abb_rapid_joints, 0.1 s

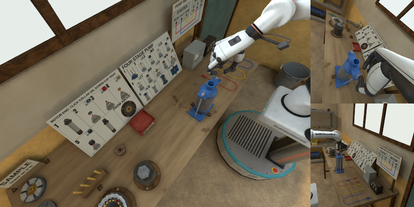R joints -30 -8 105 0 55 -40, 486 314 273, 1 0 -100, 66 75 1, 14, tips 24 42 155, 24 92 156, 9 62 105, -14 57 94, -30 56 85. Torso joints 403. Base. Camera 371 864 802, 40 -36 -84, -75 -66 -8
MoveAbsJ [-29.6,-7.6,105.1,0.3,55.5,-40.5], vmax, fine, tool0;
g_MoveTo 14.0;
Set_thumb [24.4,41.6,154.6];
Set_index [24.5,91.8,156.5];
Set_middle [8.9,61.9,105.2];
Set_ring [-13.8,57.2,94.0];
Set_little [-30.0,55.8,84.9];
Set_torso [402.8];
Set_base [0.0,0.0,0.0];

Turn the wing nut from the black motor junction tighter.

MoveAbsJ [-27.5,-6.5,106.4,6.6,55.8,-51.9], vmax, fine, tool0;
Set_thumb [24.5,41.5,154.6];
Set_index [24.4,91.3,156.4];
Set_middle [8.8,62.4,104.9];
Set_ring [-13.9,57.7,93.1];
Set_little [-29.7,55.8,85.1];
Set_base [0.0,0.1,0.0];
